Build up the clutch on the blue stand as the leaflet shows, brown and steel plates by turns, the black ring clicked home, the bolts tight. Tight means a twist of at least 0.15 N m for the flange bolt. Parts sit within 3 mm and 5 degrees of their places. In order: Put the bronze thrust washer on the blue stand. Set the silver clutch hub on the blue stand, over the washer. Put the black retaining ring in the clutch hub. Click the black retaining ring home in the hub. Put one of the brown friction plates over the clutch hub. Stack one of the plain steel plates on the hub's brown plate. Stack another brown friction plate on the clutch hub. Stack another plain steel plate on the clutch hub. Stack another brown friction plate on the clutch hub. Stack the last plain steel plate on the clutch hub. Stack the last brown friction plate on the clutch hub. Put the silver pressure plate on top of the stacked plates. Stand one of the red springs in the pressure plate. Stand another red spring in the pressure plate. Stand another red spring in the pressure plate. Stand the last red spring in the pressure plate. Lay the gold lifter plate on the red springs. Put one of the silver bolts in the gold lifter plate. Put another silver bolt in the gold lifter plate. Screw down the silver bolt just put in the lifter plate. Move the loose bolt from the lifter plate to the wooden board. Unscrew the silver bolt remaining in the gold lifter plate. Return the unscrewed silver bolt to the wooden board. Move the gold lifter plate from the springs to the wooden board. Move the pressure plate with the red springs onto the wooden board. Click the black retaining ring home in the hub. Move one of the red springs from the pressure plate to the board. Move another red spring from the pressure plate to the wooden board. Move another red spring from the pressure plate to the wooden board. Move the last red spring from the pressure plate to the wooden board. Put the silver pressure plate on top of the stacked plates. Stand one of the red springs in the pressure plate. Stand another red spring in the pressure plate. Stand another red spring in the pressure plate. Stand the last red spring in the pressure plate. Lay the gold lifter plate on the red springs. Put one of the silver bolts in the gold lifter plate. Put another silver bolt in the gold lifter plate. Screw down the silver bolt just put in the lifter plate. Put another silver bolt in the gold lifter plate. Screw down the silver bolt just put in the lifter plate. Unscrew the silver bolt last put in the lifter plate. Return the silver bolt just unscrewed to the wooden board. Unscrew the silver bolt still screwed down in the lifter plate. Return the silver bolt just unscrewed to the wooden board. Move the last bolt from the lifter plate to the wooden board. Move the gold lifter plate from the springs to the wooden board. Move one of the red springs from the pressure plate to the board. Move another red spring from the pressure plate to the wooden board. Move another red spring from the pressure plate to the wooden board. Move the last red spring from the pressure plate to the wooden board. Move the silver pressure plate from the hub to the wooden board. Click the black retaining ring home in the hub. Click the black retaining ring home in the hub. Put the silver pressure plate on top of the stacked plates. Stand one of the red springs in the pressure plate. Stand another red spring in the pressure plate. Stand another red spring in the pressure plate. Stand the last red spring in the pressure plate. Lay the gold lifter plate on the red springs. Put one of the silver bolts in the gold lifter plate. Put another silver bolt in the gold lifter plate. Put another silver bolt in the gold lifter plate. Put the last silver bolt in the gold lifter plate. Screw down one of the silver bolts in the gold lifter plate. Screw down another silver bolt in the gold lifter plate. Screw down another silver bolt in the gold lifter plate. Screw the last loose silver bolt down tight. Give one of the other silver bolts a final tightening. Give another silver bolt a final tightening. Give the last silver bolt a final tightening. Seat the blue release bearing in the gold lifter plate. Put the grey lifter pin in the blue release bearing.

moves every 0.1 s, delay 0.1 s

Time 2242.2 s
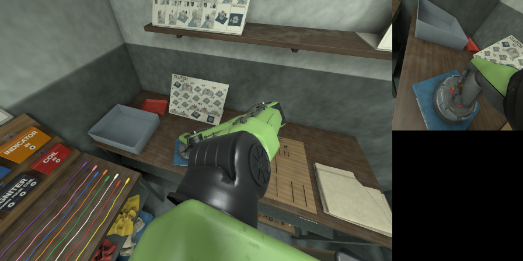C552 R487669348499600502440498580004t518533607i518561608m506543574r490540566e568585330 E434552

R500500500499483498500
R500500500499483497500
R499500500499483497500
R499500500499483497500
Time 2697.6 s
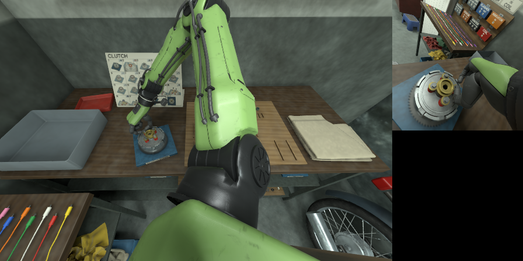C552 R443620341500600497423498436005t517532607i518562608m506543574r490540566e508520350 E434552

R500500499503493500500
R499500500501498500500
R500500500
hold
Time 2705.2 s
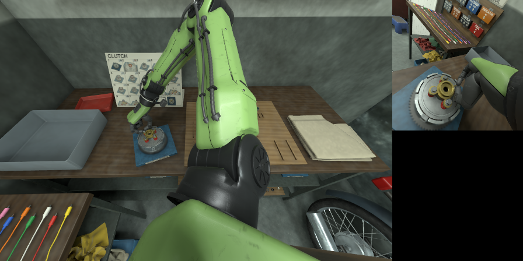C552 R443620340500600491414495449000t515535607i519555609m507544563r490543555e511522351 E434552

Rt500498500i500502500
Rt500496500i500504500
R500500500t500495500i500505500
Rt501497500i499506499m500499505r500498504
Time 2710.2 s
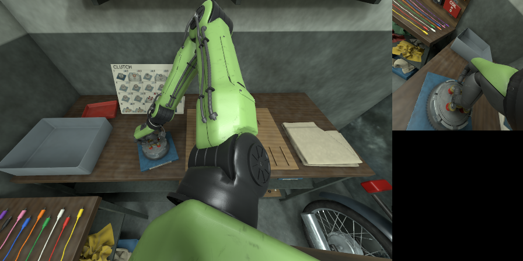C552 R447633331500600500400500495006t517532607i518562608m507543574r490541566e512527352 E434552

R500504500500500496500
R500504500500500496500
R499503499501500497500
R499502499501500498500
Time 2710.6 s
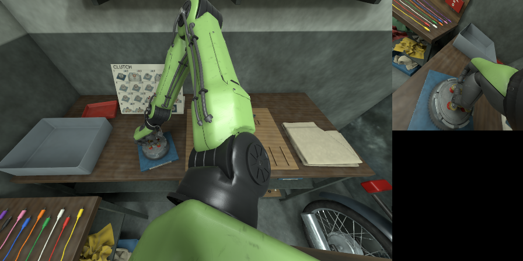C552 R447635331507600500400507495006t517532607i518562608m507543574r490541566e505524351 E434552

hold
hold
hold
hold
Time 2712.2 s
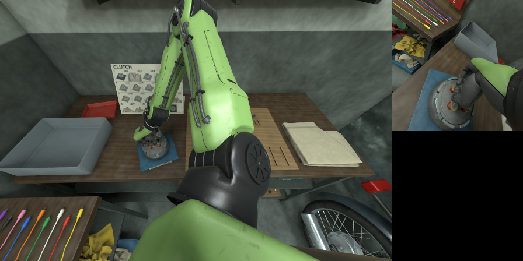C552 R447635331508600501400508495000t519535606i519555608m507543570r490541562e502523350 E434552

Ri505478483m500500497r500501497
hold
Rm500500497r500501497
hold
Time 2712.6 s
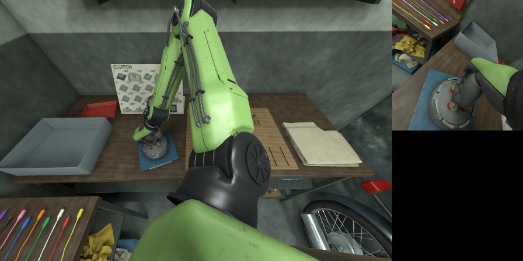C552 R447635331508600501400508495000t519535607i519555609m507543567r490542559e502523350 E434552

hold
Rm500501498r500501498
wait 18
R501500500500502501500
R501500500499505501500
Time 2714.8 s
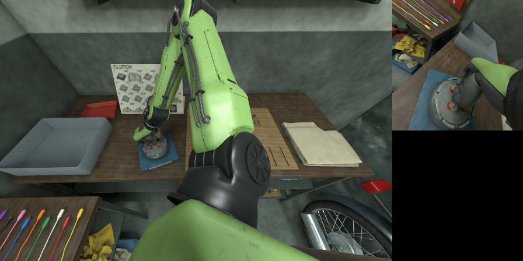C552 R447635331508600501400508495000t519535607i519555609m507544563r490543556e502523350 E434552

R501500500499506501500
R501500500500506501500
R500500500500506501500
R500500500500505501500
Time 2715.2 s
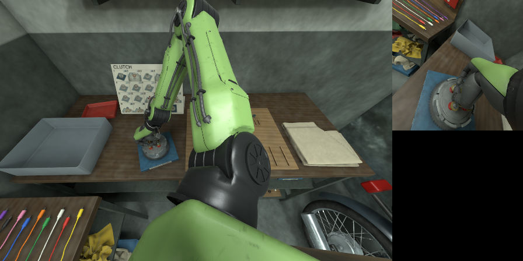C552 R447635331507600500400507503000t519535607i519555609m507544563r490543556e503524350 E434552

R500500500500505501500
R501500500500506501500
R500500500501506500500t501522485i505478482m500501499
R500500500500505500500
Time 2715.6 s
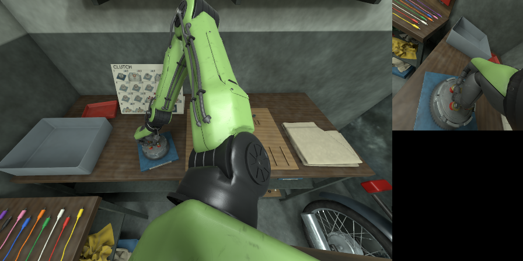C552 R447635332505600499401505511000t519535607i519555609m507544563r490543556e504524350 E434552

R500500500500503500500
hold
hold
hold
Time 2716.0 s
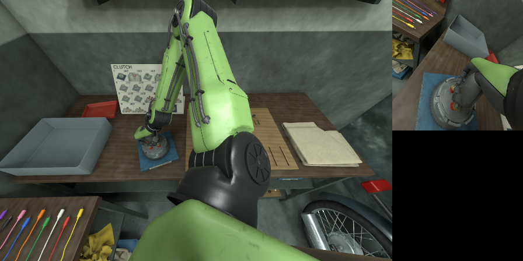C552 R447635332505600499401505516000t518535607i519555609m507545563r490543556e502524350 E434552

hold
R501501500500502500500
R501501500500504500500
R501501500500505500500
R501501500500505501500
R501501500501505501500
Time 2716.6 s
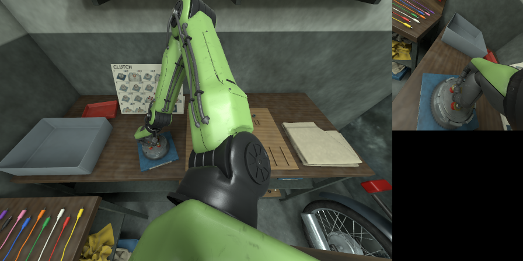C552 R447635332504600499402504520000t518535607i519555609m507545563r490543556e501524350 E434552

R501501500501505501500
R500501500500505501500
R500501500500504501500
R501500500500504501500
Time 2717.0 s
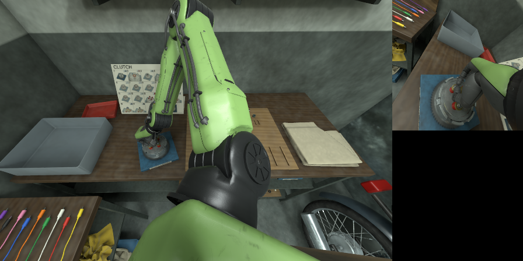C552 R447635332503600499404503527000t518535607i519555609m507545563r490543556e500524350 E434552

R501500501500505501500
R501500501500505500500
R500500500501505500500
R500501500501505501500
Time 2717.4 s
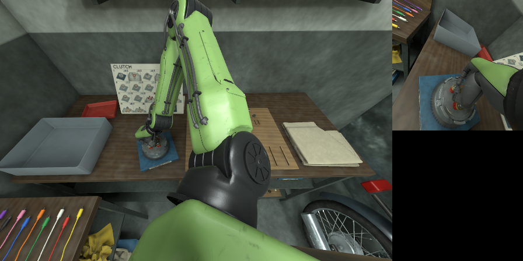C552 R447635332502600499406502533000t518535607i519555609m507545563r490543556e499524349 E434552

R501501500500505501500
hold
R500500501500501500500
hold
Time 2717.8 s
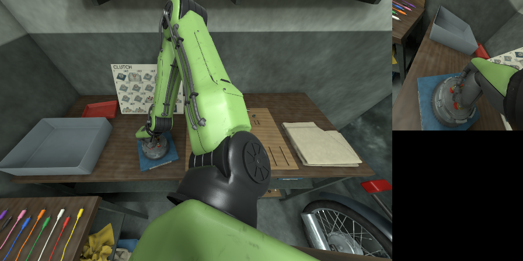C552 R447635332501600500408501539000t517535607i519555609m507545563r490543556e496524349 E434552

hold
Ri506478480
hold
hold
Rt501512493i503487491
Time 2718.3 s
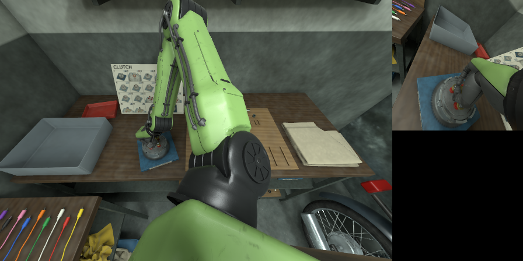C552 R447635332501600500408501539000t517535607i518555609m507545562r490543556e496523349 E434552

Rt501500500i500499500
Rt500498500i500501500
Rt500497500i500503500
Rt500495501i500505500
Rt500496500i499507500m500499503r500499502
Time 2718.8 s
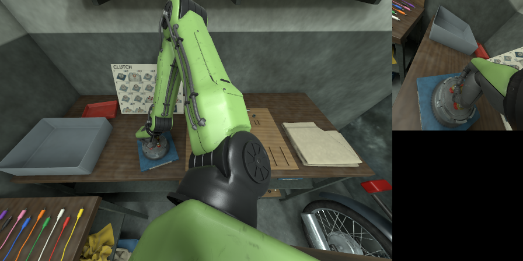C552 R447635332501600500408501539002t518534607i518556609m507545562r490543556e496524349 E434552

Rt500499500i499504499m500499506r500499505
Rt500501499r500499505
Ri500500499m499500506r500499506
Rm499500506r500499505
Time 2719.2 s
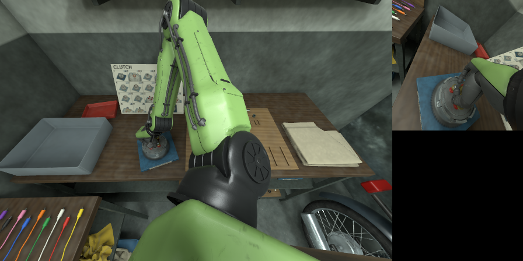C552 R447635332501600500408501539007t518531607i518562609m507544568r490542560e496524349 E434552

Rt500501500m500500502r500499504
Rm500500502
Rm500500502r500500501
Rm500500502
Rm500500502
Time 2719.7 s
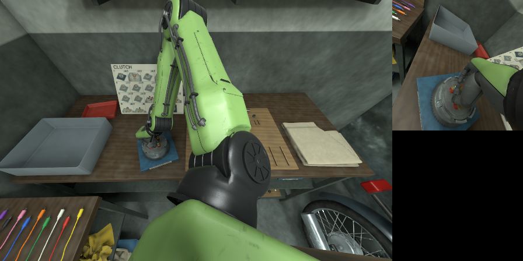C552 R447635332501600500408501539005t518532607i518562608m506544573r490541565e496524349 E434552

R500500499500498499500
R499501499500494498500
R499501499500491498500
R499500499499489498500
R500500500499492499500
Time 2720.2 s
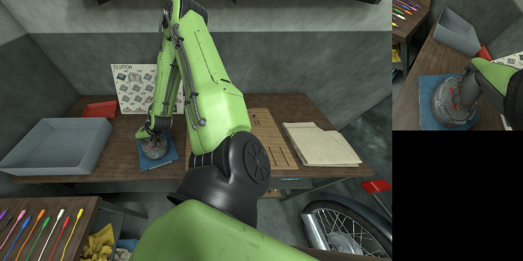C552 R447636331503600500405503532005t518533607i518562608m506544574r490541566e497523349 E434552

R500500500500496499500
hold
R500500499500500500500
hold
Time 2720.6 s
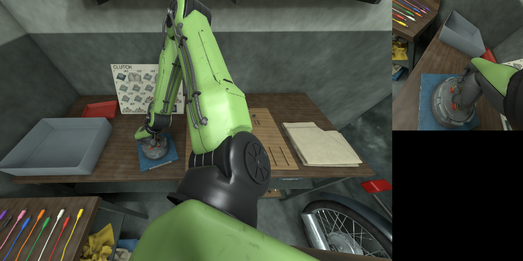C552 R447636331505600500403505524005t518533606i518562608m506544574r490541566e499523349 E434552

hold
R500500500
hold
R499500500
